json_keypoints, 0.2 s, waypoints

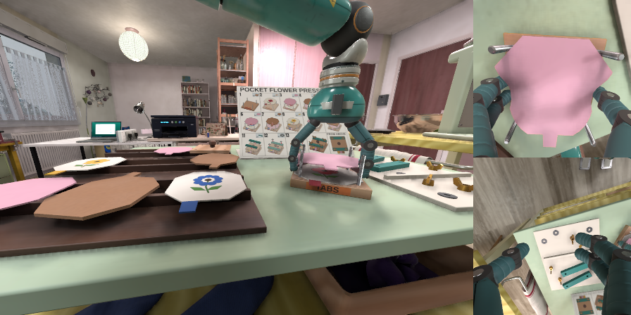R 404 -420 996, 0 0 -100, -1 100 0, 60, tips 0 -39 145, 12 38 146, -12 38 146. L 507 -144 834, 3 -1 -100, -34 -94 0, 105, tips 0 62 146, 12 -60 147, -12 -60 147. Base. Camera 184 9 924, 97 9 -23, 9 -100 0
{"right": {"points": [403.6, -420.0, 1115.8, 404.2, -460.2, 995.9, 403.0, -380.2, 995.8], "thumb": [0.0, -39.1, 145.2], "index": [11.5, 38.0, 146.4], "middle": [-11.5, 38.0, 146.4]}, "left": {"points": [503.6, -142.4, 954.2, 486.2, -202.3, 834.2, 528.1, -85.0, 834.3], "thumb": [0.0, 61.7, 145.8], "index": [11.5, -60.0, 146.8], "middle": [-11.5, -59.9, 146.8]}, "base": [0.0, 0.0, 0.000]}

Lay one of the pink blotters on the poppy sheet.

{"right": {"points": [403.5, -420.1, 1115.9, 404.1, -460.5, 996.0, 402.9, -380.1, 995.8], "thumb": [0.0, -38.8, 145.3], "index": [11.5, 37.6, 146.5], "middle": [-11.5, 37.6, 146.5]}, "left": {"points": [503.6, -142.1, 954.3, 485.7, -203.1, 834.4, 528.3, -83.9, 834.3], "thumb": [0.0, 63.7, 145.8], "index": [11.5, -62.0, 146.8], "middle": [-11.5, -61.9, 146.8]}, "base": [0.0, -0.1, 0.000]}
